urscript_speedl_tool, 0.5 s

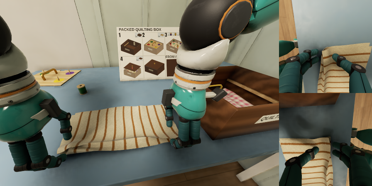R 93 228 151, 1 100 0, 15 -1 -99, 34, tips 0 -26 145, 12 25 146, -12 25 146. L -186 228 112, -1 100 0, -14 0 99, 34, tips 0 26 146, 12 -26 147, -12 -24 147. Base. Head -9 34. Camera 255, 0 57 82, 100 0 0

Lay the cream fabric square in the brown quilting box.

speedl(in_tool([-0.025, -0.028, -0.090, 0.01, -0.01, -0.37]), a=5) # right
rq_move(162) # right
set_thumb([0.000, 0.002, 0.002]) # right
set_index([0.000, -0.002, 0.000]) # right
set_middle([0.000, -0.003, 0.001]) # right
speedl(in_tool([-0.022, 0.002, -0.089, 0.00, 0.00, -0.37]), a=5) # left
rq_move(163) # left
set_thumb([0.000, -0.002, 0.001]) # left
set_index([0.000, 0.000, 0.000]) # left
set_middle([0.000, 0.003, -0.001]) # left
set_base([0.000, 0.000, 0.000])
set_head([0.00, 0.00])
